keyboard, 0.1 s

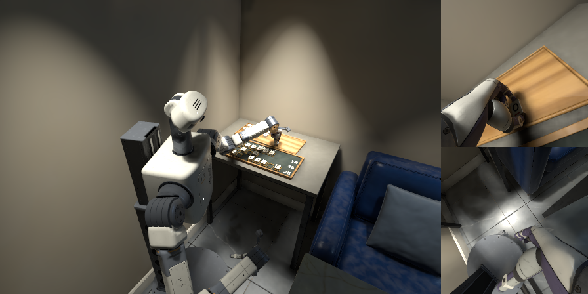R 75 1049 653, -65 62 43, 72 69 8, 96, tips 15 -12 123, 21 106 124, 4 106 125, -13 107 122, -28 104 102. L 369 887 1413, 1 100 2, -51 2 -86, 20, tips 15 -23 124, 15 -72 125, 6 -44 74, -10 -40 66, -21 -39 60. Base. Camera 1672, -1 54 84, 100 2 0

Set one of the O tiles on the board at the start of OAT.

L> r2 x15 thumb 1 -5 -1 index 1 5 -1 middle 0 0 -1 ring 0 -1 0 little 0 -1 -1
